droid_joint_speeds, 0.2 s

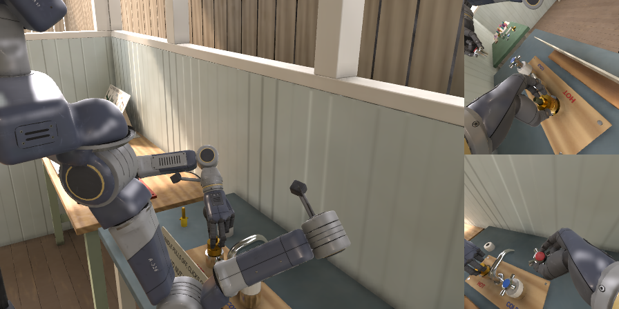R joints 53 30 -9 88 60 -97 -2, 481 -347 220, 8 71 -70, 99 -11 0, 12, tips 14 28 124, 15 64 125, 6 45 62, -10 43 55, -22 42 51. L joints 2 48 -45 58 67 -88 -78, 470 -48 93, 0 0 -100, 42 91 0, 31, tips 16 -24 124, 26 -70 125, 4 -70 125, -9 -40 58, -21 -40 53. Torso joints 710. Base. Camera -198 -841 740, 64 69 -35, 73 -68 0

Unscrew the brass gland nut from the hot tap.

[0.00, 0.00, 0.00, -0.01, 0.00, 0.00, 0.00, 1.00, 0.000, 0.000, 0.000, 0.000, 0.000, 0.000, 0.000, 0.000, 0.000, 0.000, 0.000, 0.000, 0.000, 0.000, 0.000, 0.30, -0.52, 0.05, 0.81, -0.62, 0.49, 1.32, 0.84, -0.002, 0.012, 0.013, 0.000, -0.005, 0.006, -0.001, -0.012, 0.010, -0.002, -0.004, -0.005, 0.000, 0.000, 0.000, 0.000, 0.000, 0.000, 0.00]
